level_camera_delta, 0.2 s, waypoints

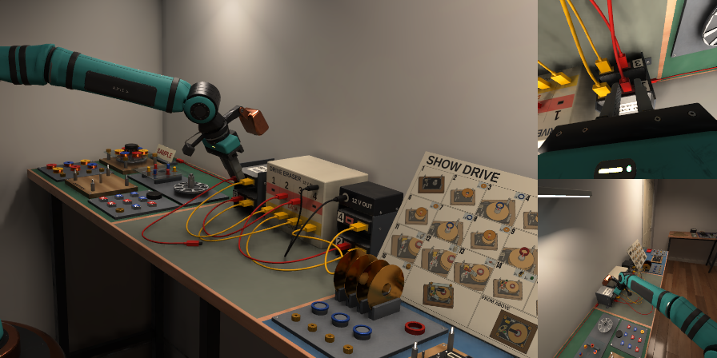R -70 468 1727, 38 88 28, -60 0 80, 24. Camera 576, 1 27 96, 100 -3 0

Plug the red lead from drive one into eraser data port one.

R492485490500500500507
